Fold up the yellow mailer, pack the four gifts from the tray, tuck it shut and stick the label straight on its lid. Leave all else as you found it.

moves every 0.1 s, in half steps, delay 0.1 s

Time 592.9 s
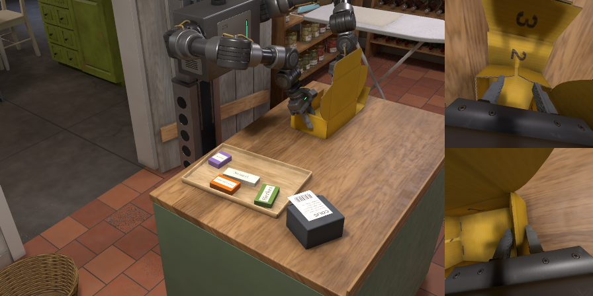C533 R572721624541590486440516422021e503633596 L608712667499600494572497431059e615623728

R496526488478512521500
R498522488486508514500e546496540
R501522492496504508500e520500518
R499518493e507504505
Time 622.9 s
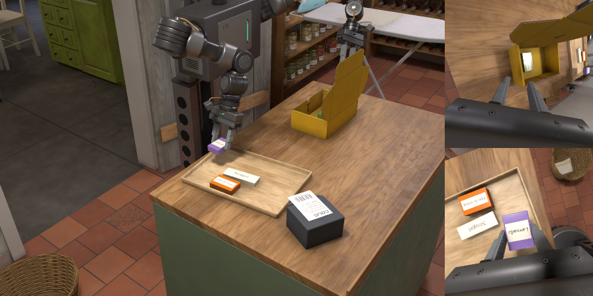C533 R484711580476594475427500568050e452614585 L614686685480582446418457464036e624622786

hold
hold
hold
R523490509500484500500
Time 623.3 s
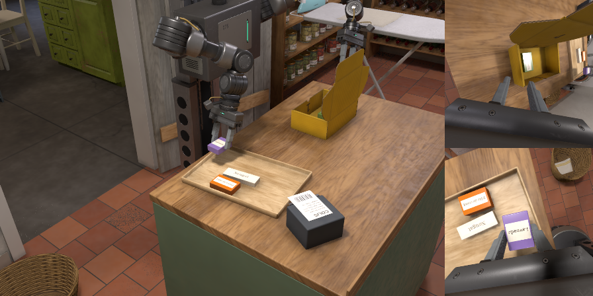C533 R484711580476594475427500568050e452614585 L614686685480582446418457464036e624622786

R548482520500468500500
R563478526500460500500
R563478526500460500500 L501500502
R561480528500460500500
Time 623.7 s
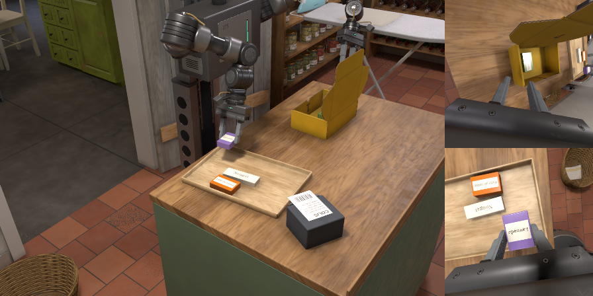C533 R495707585483594470412500548050e460611587 L614686686480582446418456464036e624622786

R560482526500460500500
R560488526502460499500e534488519
R563492526502460499500e534490519
R563494526500460500500
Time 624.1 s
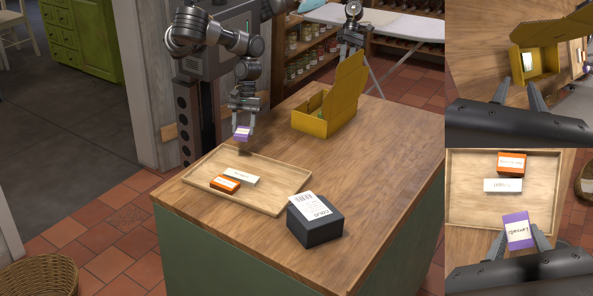C533 R507705590492594467402499522050e467608591 L614686685480582446418457464036e623623786

R563492526500460500500
R561496528502460499500
R561496528502460499500
R561494528499460498500
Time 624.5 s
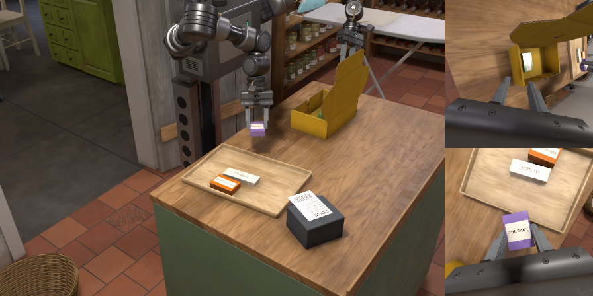C533 R520704596502594466400499494050e475607593 L614686685480582446418457464036e623622786

R562494529499460498500
R561494530500458500500e530496514
R561496530500458500500e527496514
R561494528502460499500e526498513
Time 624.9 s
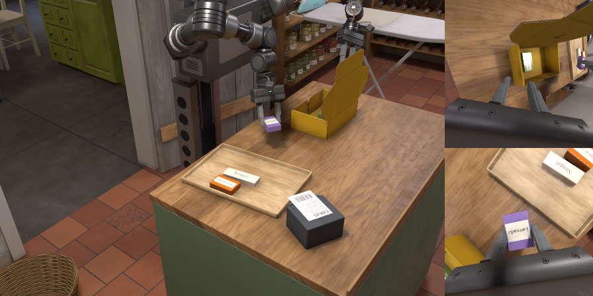C533 R533703602511594467406499465050e481607596 L614686685480582446418457464036e623623786

R560494529502462499500
R560494529502460499500
R560496529500460500500
R562494529499460498500
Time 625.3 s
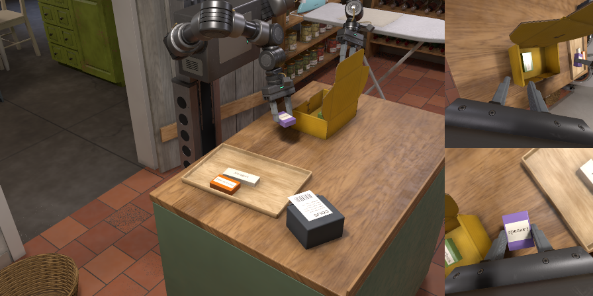C533 R545702607520594473420500441050e486607598 L614686685480582446418457464036e623622786

R562496532499462498500
R565496545502472499500
R572498560502482499500e563498542
R578500573
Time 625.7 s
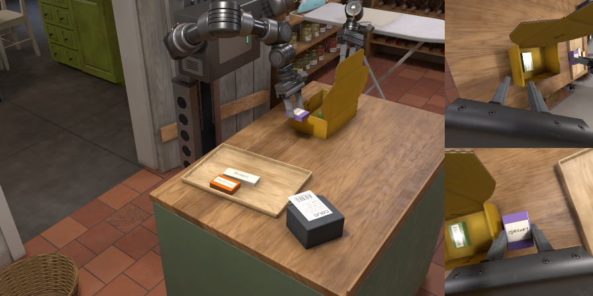C533 R558701616525594478433500425050e495608602 L614686685481582446418457464036e623622786

R581500581
R580500582
R576506577500500500500
R565538561
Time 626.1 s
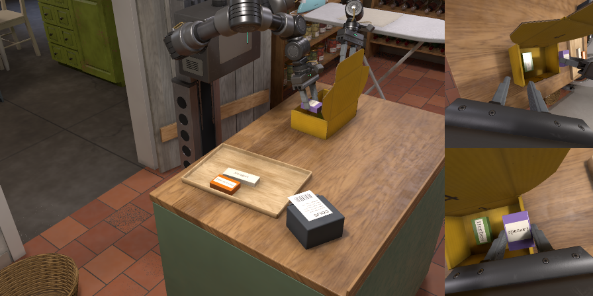C533 R575702632526594478434500425050e512610616 L614686686480582446418457464036e623622786

R549576538e563554539
R531602519e552568522
R516606507
R503584500
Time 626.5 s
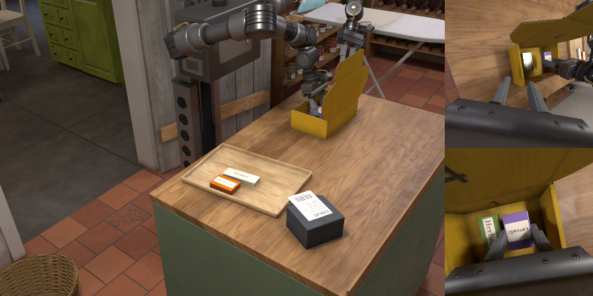C533 R582720638525594478434500425050e524622622 L614686685480582446418456464036e623623786

R499552498
R497524500
hold
hold
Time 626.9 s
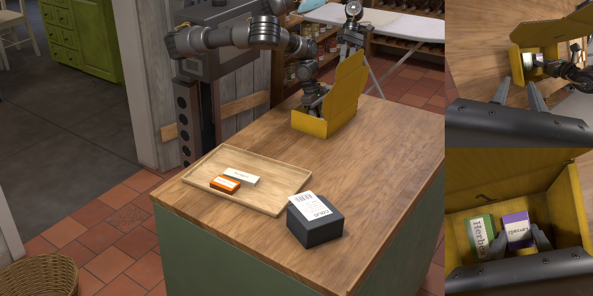C533 R582727638526594477434500425050e525628622 L614686686480582446418457464036e623623786

hold
R499502498500500500511
hold
hold
hold
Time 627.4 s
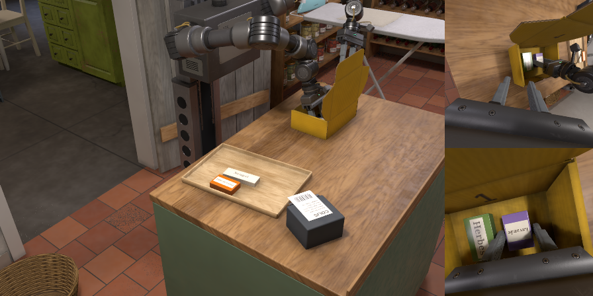C533 R582727638526594477434500425061e525628622 L614686685480582446418456464036e623623786

R498492501
R495456504
R493414504
R486390501
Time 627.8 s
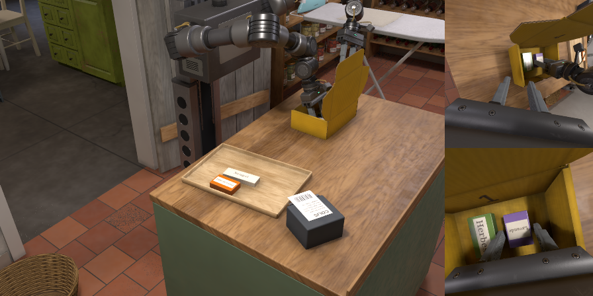C533 R582719638526594477434500425061e523622622 L614686685480582446418456464036e623623786

R475394495500500500518e458420496
R458424467
R442456439500500500537
R431482419
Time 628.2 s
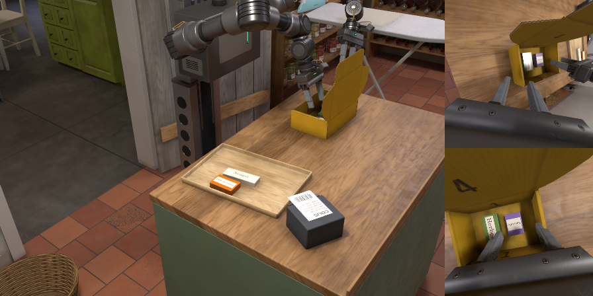C533 R574703633526594477434500425083e512609616 L614686686480582446418456464036e623622786

R428486414501502502522
R429492419501510502500e426490444
R431496425500520500500e435492458
R434502432498530501500
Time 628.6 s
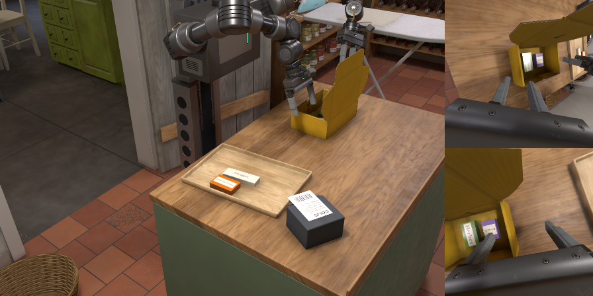C533 R560701616525594476429501429105e497607604 L614686685480582446418457464036e623623786

R434504432498536501500
R434506432498540501500
R434508432500540500500
R433508433500540500500
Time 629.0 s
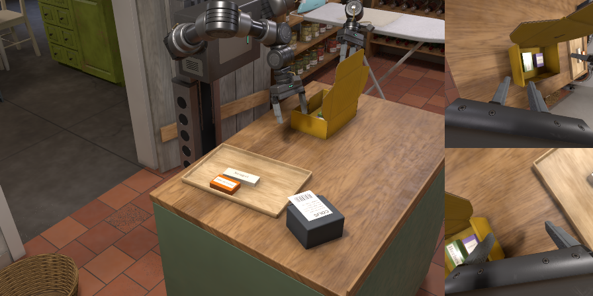C533 R546702603517594470413500450105e487609598 L614686685480582446418456464036e623623786

R434508435500540500500e455504477
R435506437500540500500e455500480
R434506435500540503500
R434508435500538503500
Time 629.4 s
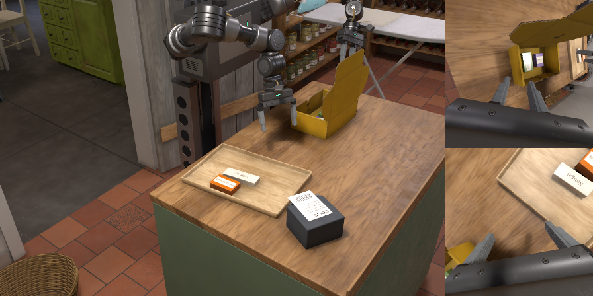C533 R533703589508594467403500476105e478610593 L614686685480582446418456464036e623623786

R434508435500538500500
R433508436500540500500
R433506436500540500500
R434506438498538501500e457510486
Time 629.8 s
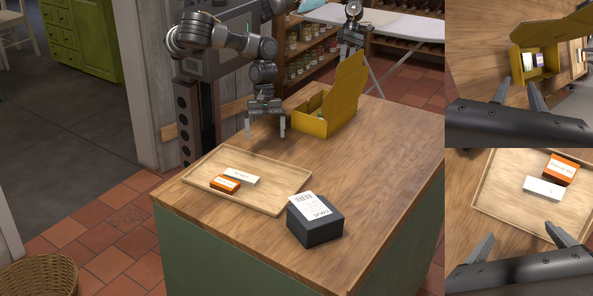C533 R519705576499594466400500504105e468613588 L614686685480582446418457464036e623623786

R434506435498540501500e459510487
R435506437498540501500e461512488
R435508437500540500500e461516488
R434508438500540500500e463514489
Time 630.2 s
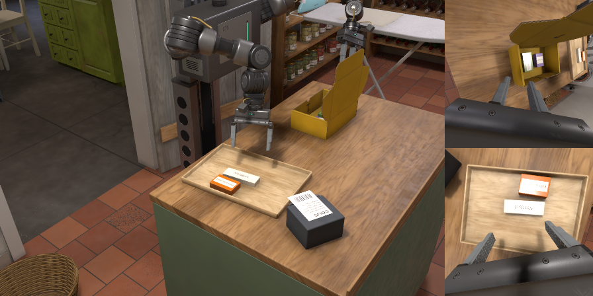C533 R506707563489594468405500532105e459616585 L614686685480582446418456464036e623622786

R434506438500538500500e467514491
R434506438498538501500
R439506441498536501500
R460504463498524501500
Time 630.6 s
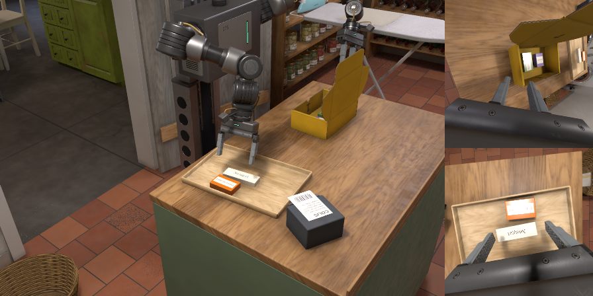C533 R493708551481594472417500556105e453619584 L614686685480582446418457464036e623622786

hold
hold
R501500502
hold
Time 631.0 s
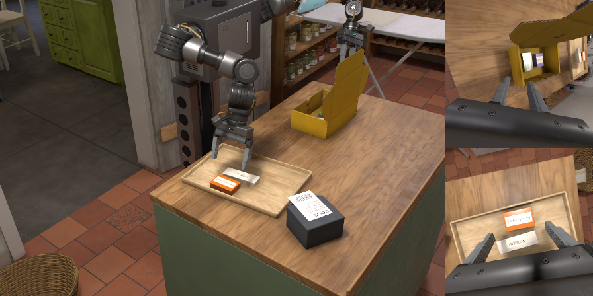C533 R491708549479594472419500559105e452619583 L614686686480582446418456464036e623622786

hold
hold
R500500497
hold
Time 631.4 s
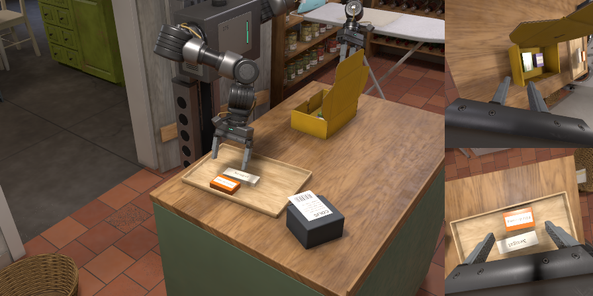C533 R491708548479594472419500559105e453620583 L614686685480582446418457464036e623622786

hold
hold
R494528492500502497500
R489554483
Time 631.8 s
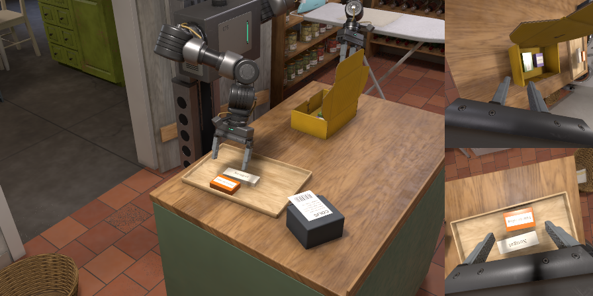C533 R491710548480594472419500559105e452621583 L614686686480582446418456464036e623622786

R484570480
R486566480
R489556483
R491542489e495536491
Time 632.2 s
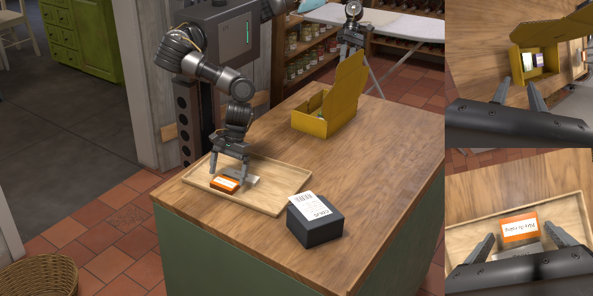C533 R488723544480594473420500560105e452629580 L614686685480582446418457464036e623622786

R495522494e495526494
hold
hold
hold
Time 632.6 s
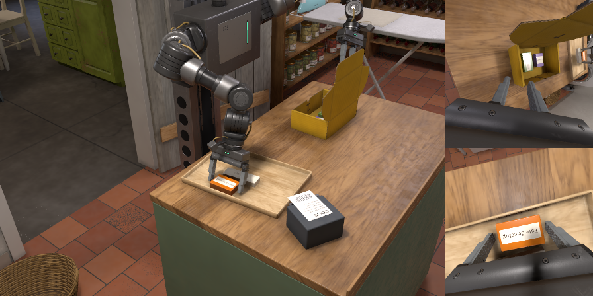C533 R487726543480594473420500560105e451632580 L614686685480582446418457464036e623623786

R500498503500500500496
hold
R500500500
hold
R500500500500500500496
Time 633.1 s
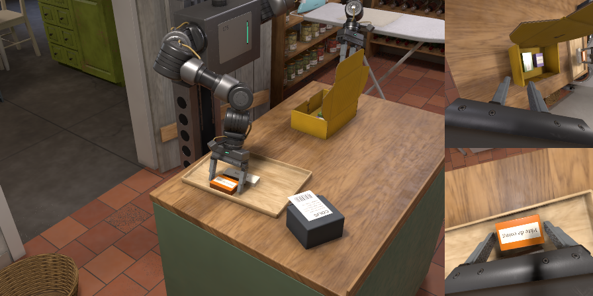C533 R487726543480594473420500560101e451632580 L614686685480582446418457464036e623623786

hold
R500500500500500500496
hold
R500500500500500500496
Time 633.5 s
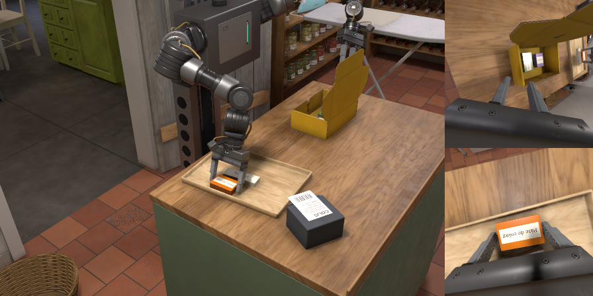C533 R487726543480594473420500560093e451632580 L614686685480582446418457464036e623623786

hold
R500498500500500500496
hold
R500500500500500500496
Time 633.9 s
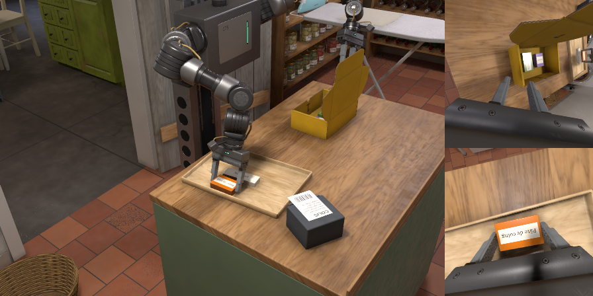C533 R487726543480594473420500560085e451632580 L614686685480582446418457464036e623623786

hold
hold
hold
R500492500500500500496
R500480500
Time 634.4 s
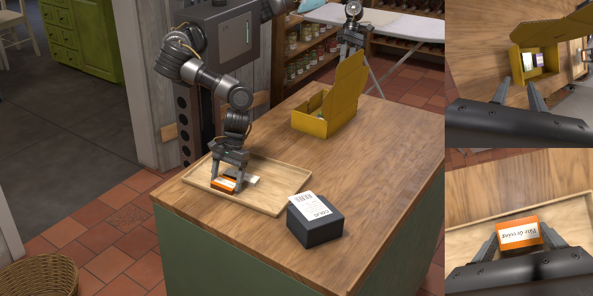C533 R487726543480594473420500560083e451632580 L614686685480582446418457464036e623623786

R500452500
R501420502
R500418503
R500454503
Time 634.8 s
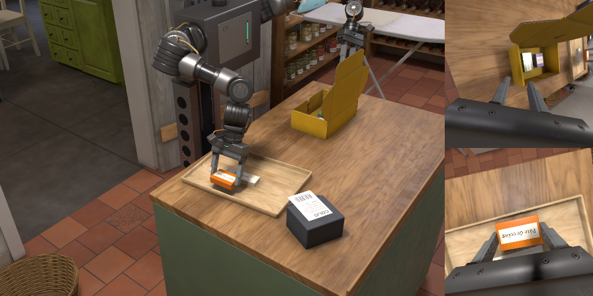C533 R488715543481594473420501560083e449626581 L614686685480582446418457464036e623622786

hold
R499502498
R499500498
R504496505500498500500
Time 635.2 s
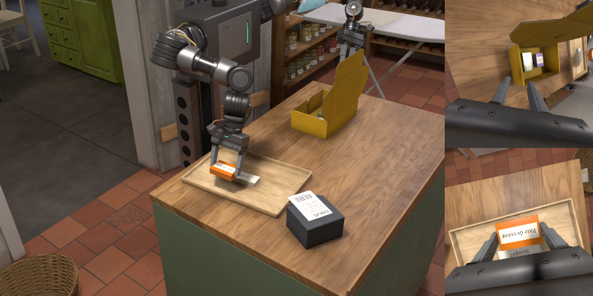C533 R487712543480594473420500560083e449625581 L614686685480582446418457464036e623623786

R526488525500484500500
R549480548500468500500e515474509
R563476562500460500500
R565474563500460500500
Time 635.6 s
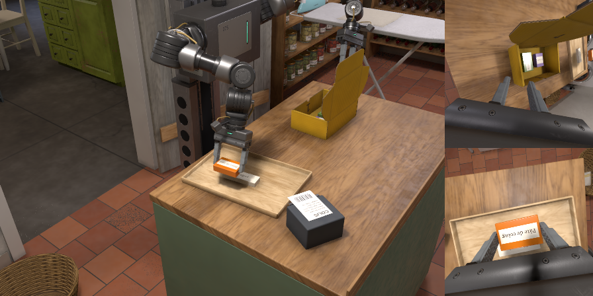C533 R494709549484594470412500547083e451621583 L614686685480582446418457464036e623622786

R565478563500460500500
R565482563500460500500
R563490562500460500500
R565492563500460500500
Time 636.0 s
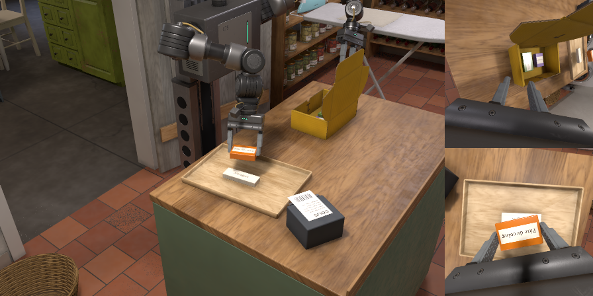C533 R507705562493594466402500521083e457617585 L614686685480582446418457464036e623623786

R565494563502460499500e539482512
R565494563502460499500
R563492565500460500500
R564494566500458500500
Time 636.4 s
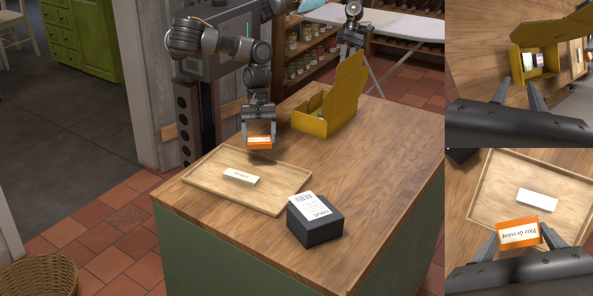C533 R520704575503594466400500493083e466614587 L614686685480582446418457464036e623622786

R564494566500458500500
R565494563500460500500
R564494566502460499500e545486520
R563494565502460499500
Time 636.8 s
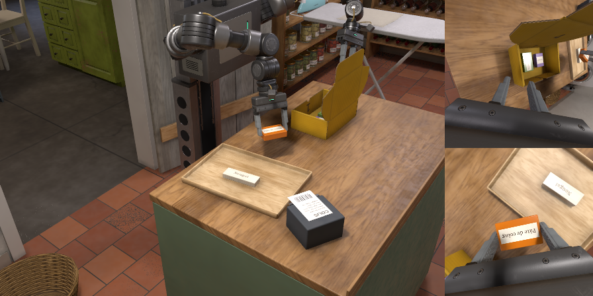C533 R533703588512594468407500464083e475612590 L614686685480582446418457464036e623622786

R564494566500458500500
R564494566500460500500
R564494566500460500500
R564494566502460499500
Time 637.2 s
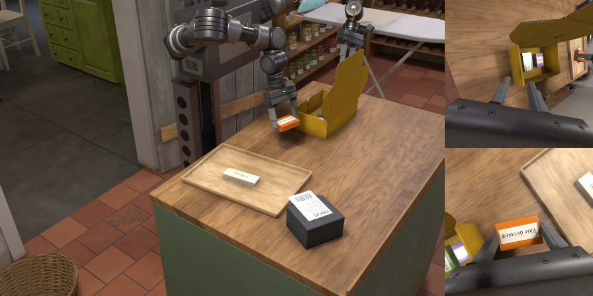C533 R546702602521594473420500439083e485611595 L614686685480582446418457464036e623623786

R567494569500468500500e555494533
R571496574500478500500e569492544
R576498580e581494555
R580500585e585500563
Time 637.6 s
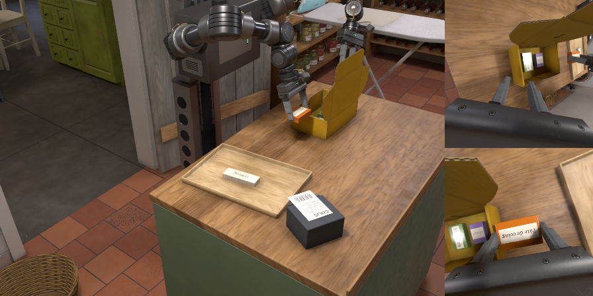C533 R560701616525594478434500425083e499610603 L614686685480582446418457464036e623622786

R578502583e584504568
R578500583e579506572
R577504582e575510576
R577512579e570518577
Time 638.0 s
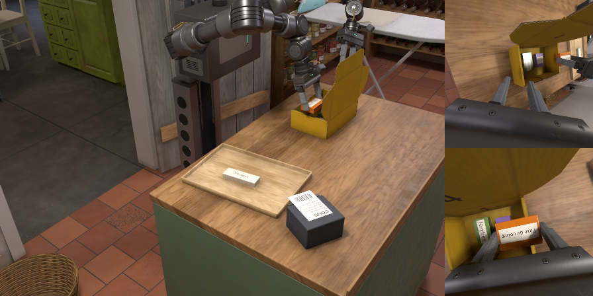C533 R576702633525594478434500425083e516612618 L614686685480582446418457464036e623622786

R573532574e568532574
R570552567e567548569
R559572553e558560558
R546578540
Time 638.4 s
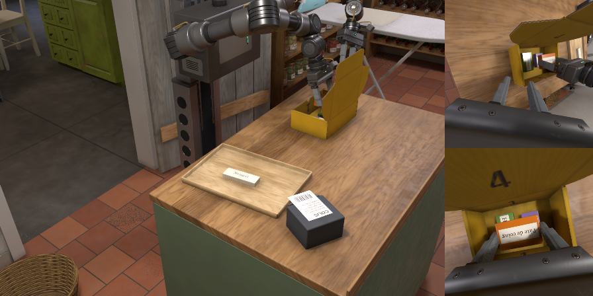C533 R591710648525594478434500425083e529621633 L614686686480582446418457464036e623622786

R526566523
R509544508
R499522498
hold
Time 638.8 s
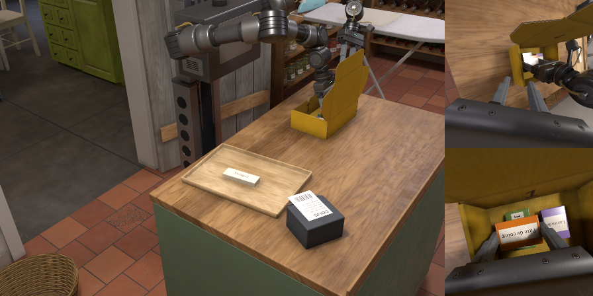C533 R596722652525594478434500425083e534629637 L614686685480582446418456464036e623622786

hold
hold
R499502498500500500513
hold
hold
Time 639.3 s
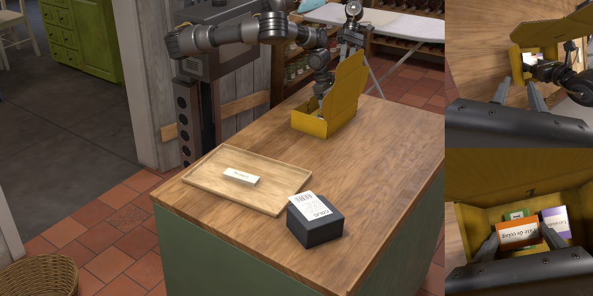C533 R596722652526594478434500425083e533629637 L614686685480582446418456464036e623623786

hold
R499492498
R496454501
R488412502500500500496
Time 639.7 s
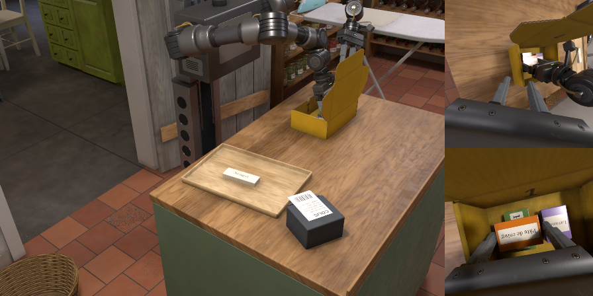C533 R596721652526594478434500425096e533627636 L614686685480582446418456464036e623623786

R470404488
R450424471500500500490
R435456442e443452436
R427478420500500500491
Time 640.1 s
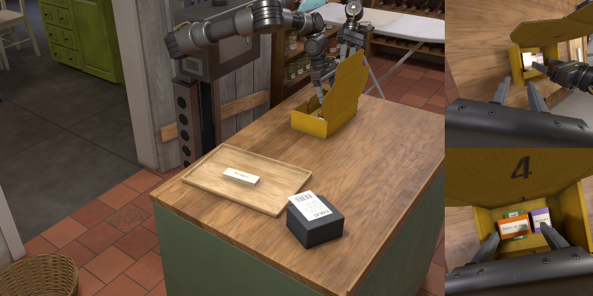C533 R589704649526594477434500424083e524614629 L614686686480582446418456464036e623623786

R421490410
R420492411500500500490
R421492412
R422492414501500502497e415488427
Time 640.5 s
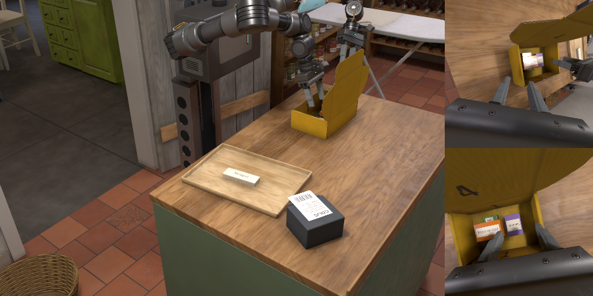C533 R573702631527594477434501425063e508611611 L614686685480582446418456464036e623623786

R420496415501498502500
R418500415500496500500
R416506419498494501500
R414508420498494501500
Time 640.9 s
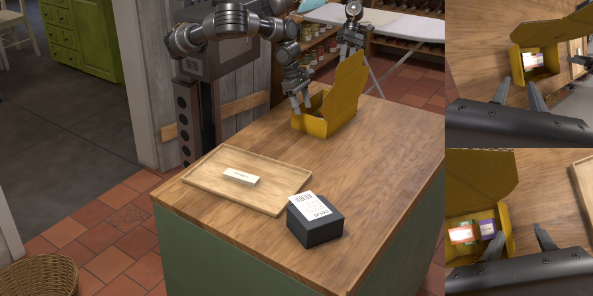C533 R557701614527594478436501423060e489611597 L614686685480582446418456464036e623623786

R413510421500494500500e390512448
R414510420500494500500
R416510422500494500500
R413510421501494502500
